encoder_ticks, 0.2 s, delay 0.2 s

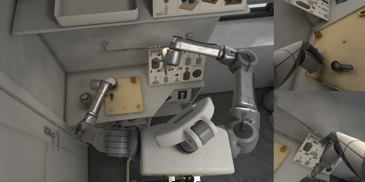R joints 76 35 -65 102 -133 89 -101, 605 8 361, 0 0 -100, 100 0 0, 104, tips 9 -10 133, 25 112 135, 7 113 135, -11 113 131. L joints 11 36 -21 86 55 -51 -42, 590 360 22, 10 9 -99, -64 77 1, 14, tips 16 -34 135, 26 -65 136, 7 -65 137, -11 -44 71. Torso joints 917. Camera -58 169 1388, 41 0 -91, 0 -100 0
2917,2444,1311,3209,539,3062,897,104,9,-10,133,25,112,135,7,113,135,-11,113,131,2176,2463,1810,3029,2676,1472,1572,14,16,-34,135,26,-65,136,7,-65,137,-11,-44,71,917

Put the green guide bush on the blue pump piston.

2917,2444,1311,3210,539,3062,897,104,9,-10,133,25,112,135,7,113,135,-11,113,131,2168,2472,1819,3063,2662,1455,1606,0,17,-45,131,25,-61,134,6,-59,134,-11,-44,68,917
